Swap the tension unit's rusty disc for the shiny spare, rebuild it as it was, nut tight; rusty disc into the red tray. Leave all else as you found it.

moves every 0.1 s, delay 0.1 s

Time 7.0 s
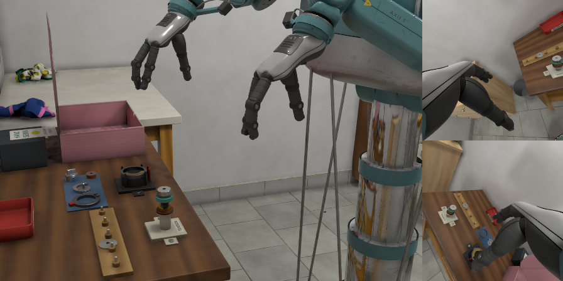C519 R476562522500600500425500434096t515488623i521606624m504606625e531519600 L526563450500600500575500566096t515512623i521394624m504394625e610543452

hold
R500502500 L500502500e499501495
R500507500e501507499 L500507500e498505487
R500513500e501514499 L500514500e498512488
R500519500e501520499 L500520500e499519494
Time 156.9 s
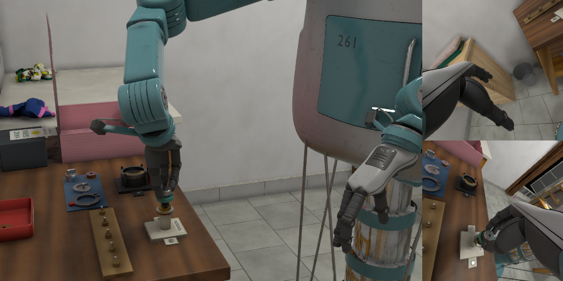C519 R478604479499600500544500590021t515528624i524564625m507565625e475526517 L560603436500600500575500566096t515512623i521394624m504394625e646578435

R499500501500560500500t501510498m499495498e494506526
R499500501500561500500i499494498m500495498
R500500501499560500500e491501542
R500500501499561500500t502509498m500495498
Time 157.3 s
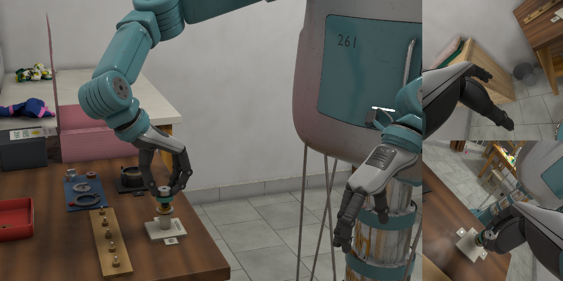C519 R478605479499600500597501523020t514529624i524563625m506564625e473528530 L560603436500600500575500566096t515512623i521394624m504394625e647578435

R500500501499561500500i499495499
R500500501499561500500e499495556
R500500501500561500500
R500500501499557500500
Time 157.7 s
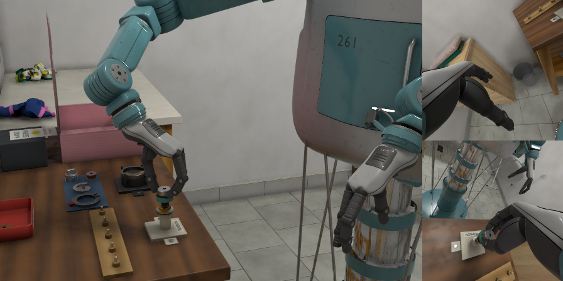C519 R478605479499600501579501438020t514529624i524563625m506564625e472527553 L560603436500600500575500566096t515512623i521394624m504394625e646578435

R500500501499546500500e504487533
R500500501499535500500
R500501501500530501500
R501501501500529501500
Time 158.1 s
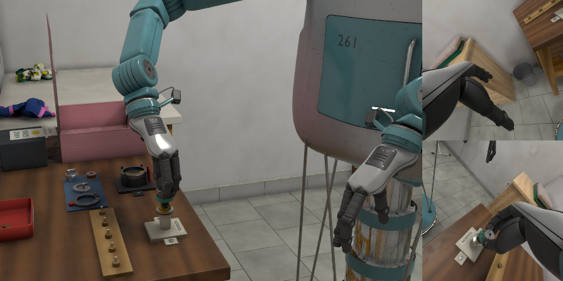C519 R478605479500600501532501405020t515529624i524564625m506564625e473522563 L560603436500600500575500566096t515512623i521394624m504394625e646578435

R501500501499529500500
R501500501499529500500
R501501501500529500500
R501501501500529501500
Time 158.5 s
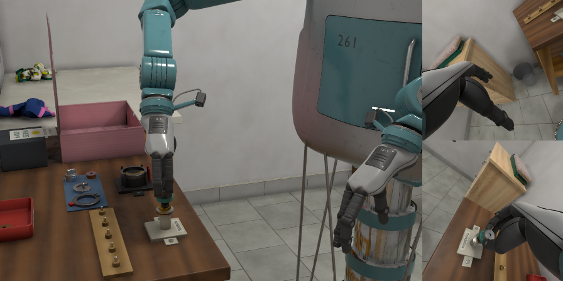C519 R478605479500600501490501400020t514529624i524564625m506564625e475524567 L560603436500600500575500566096t515512623i521394624m504394625e646578435

R501501501500536501500
R501500501500544501500
R500500500500550501500t503508498i499493498
R500501500500556501500
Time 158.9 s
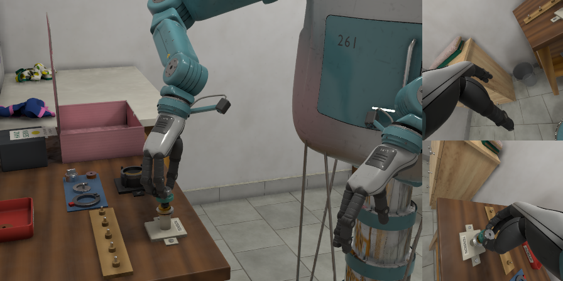C519 R478605479500600501435501424019t515529624i524564625m506564625e478534566 L560603436500600500575500566096t515512623i521394624m504394625e646578435

R500500500500560501500e505535460
R500500500500561501500
R501500500500550501500t501505499i499497499m500498499
R501500500501528501500t500501500i500501500m500501500
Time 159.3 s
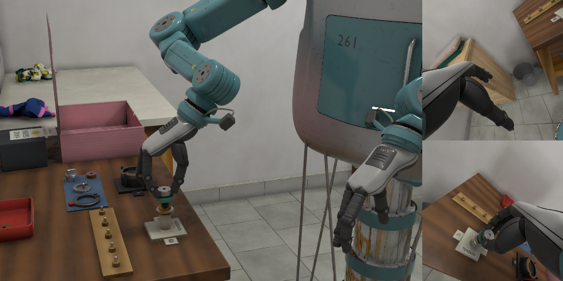C519 R478605479500600499400500496019t515529624i524563625m506563625e481548550 L560603436500600500575500566096t515512623i521394624m504394625e646578435

Rt501499500m500501500
Rt501499500i500502500m500501500
R500500500500500500500t501498500i500502500m500502500
Rt500497500i500503500m500503500
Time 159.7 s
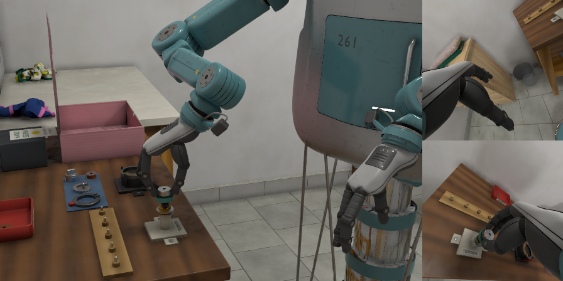C519 R478605479500600500400500504023t515527624i525565625m506565625e482549547 L560603436500600500575500566096t515512623i521394624m504394625e646578435

Rt500497500i500504500m500504500
Ri500504500
R500500500500495500500m500502500
R500500500500478500500i499502500e493486517
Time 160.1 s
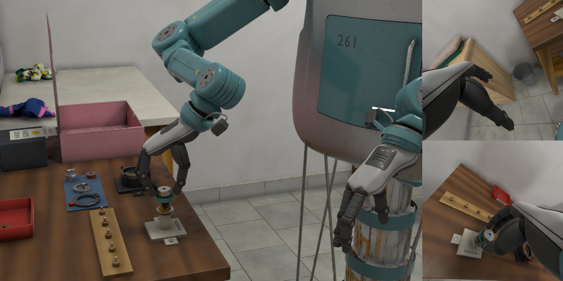C519 R478605479500600500400500501030t515524624i525570625m506569625e481549548 L560603436500600500575500566096t515512623i521394624m504394625e647578435

R500500500500461500500t500499500m500501500
R500499500500452499500
R501499500500450499500
R501499500499450500500e496469533
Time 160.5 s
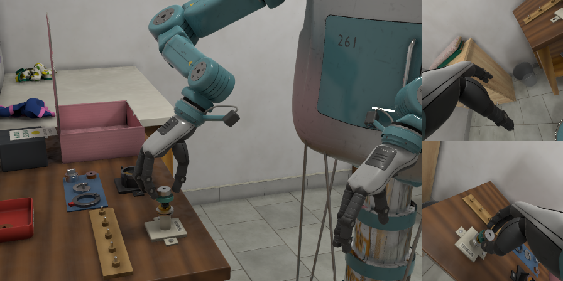C519 R478605479500600501419501442032t515524624i524571625m506570625e478539561 L560603436500600500575500566096t515512623i521394624m504394625e647578435

R500500501499451500500t500503500i500497500m500497500
R500500501500453499500t500504500i500495500m500496500
R500500500500457499500i500495500m500496500
R499499499499471499500t500503500i500495500m500501500
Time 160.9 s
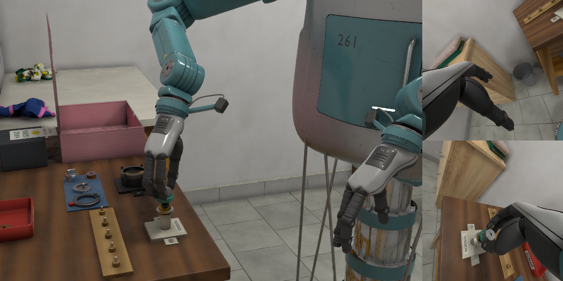C519 R479605479500600501473501404025t515527624i524567625m506568625e476528568 L560603436500600500575500566096t515512623i521394624m504394625e647578435

Rt500503500i500495500m500501500
R499499500499498500500i500495500
R500500500500501500500t500501500i500499500m500498500
R501500500501515500500t501505499i499498499m500496499
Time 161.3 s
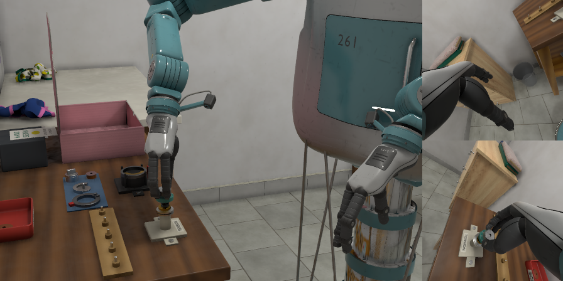C519 R478605479500600500483500402023t515528624i524564626m506568625e476527569 L560603436500600500575500566096t515512623i521394624m504394625e647578435

R501501500501532500500
R500500500500543500500t501507498i499495498m500496499
R499499500499546501500m500495499
R499499499499547501500t501507499i499494499
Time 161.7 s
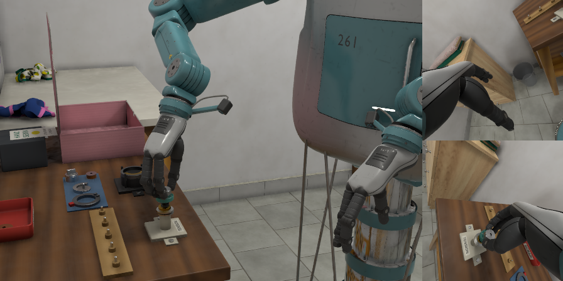C519 R479605479501600500434501425020t514530624i524564625m506566625e478535566 L560603436500600500575500566096t515512623i521394624m504394625e647578435

R499500500500546501500t502506499i499496499
R499500501500532501500
R499500502
hold
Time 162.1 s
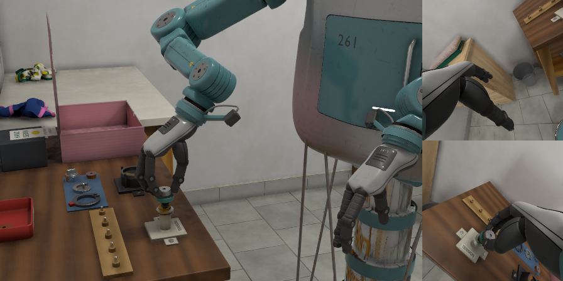C519 R478604478500600499408499461020t515529624i524563625m507566625e480544558 L560603436500600500575500566096t515512623i521394624m504394625e647578435

R500500501501500500500
Rt501508498i499495499
Rt501509497m500495498
R500500501500501500500
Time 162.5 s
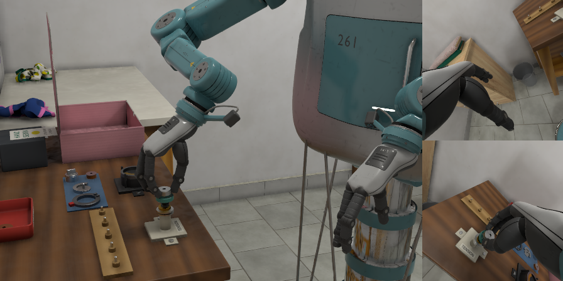C519 R478604478500600500408500462020t515530624i524563625m506566625e480544558 L560603436500600500575500566096t515512623i521394624m504394625e647578435

R499500501500509500500t501513496i499493498m500493497
R499501501500520499500t502517495i499491497m499492497
R499501501500528499500t502519494i498490497m499491497
R499500501501530500500
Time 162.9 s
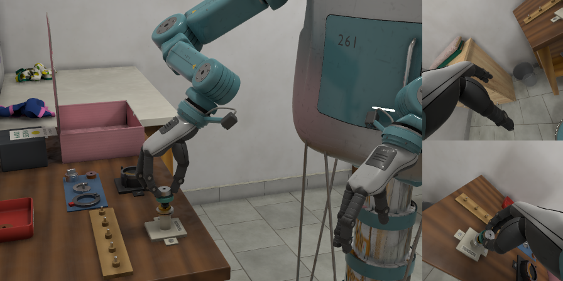C519 R478605478501600499401501485018t514530624i524562625m506565625e481548552 L561603436500600500575500566096t515512623i521394624m504394625e647578435

R499500502501521500500t504519494
R499500502501509500500t505519494
hold
hold
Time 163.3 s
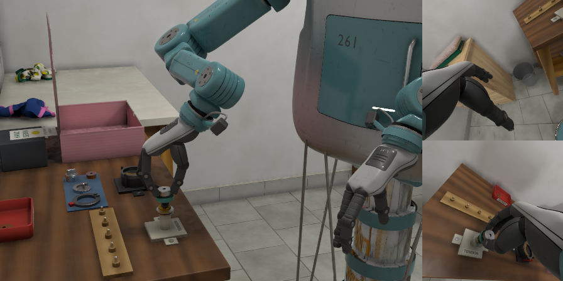C519 R478604478501600500400501504018t513530624i524562625m506564625e483551548 L560603436500600500575500566096t515512623i521394624m504394625e647578435

R500500502500501501500t504517495i498492497m500493497
R500500503500502501500t502507498i499497499m500497499e498498499
Rt500499500i500501500m500501500
Ri500501500m500501500
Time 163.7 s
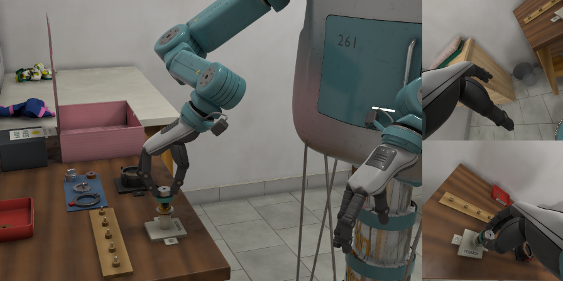C519 R478604478500600500400500506020t514529624i524563625m506565625e483551547 L560603436500600500575500566096t515512623i521394624m504394625e647578435

Rt500499500i500501500m500502500
Rt500498500i500501500m500503500
Rt500496500i500504500m500505500
Rt500495500i499506499m500503500
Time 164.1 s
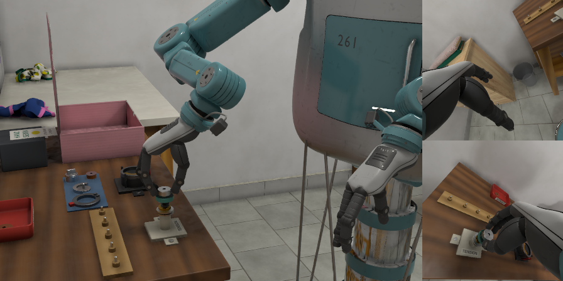C519 R478604479500600500400500506026t514526624i525566626m506568625e482551548 L560603436500600500575500566096t515512623i521394624m504394625e646578435

Rt501497500m500502500
R500497500i499502500
R500491500t501499500i500501500m500501500
R501484500500496500500t501493500i500506500m500507500
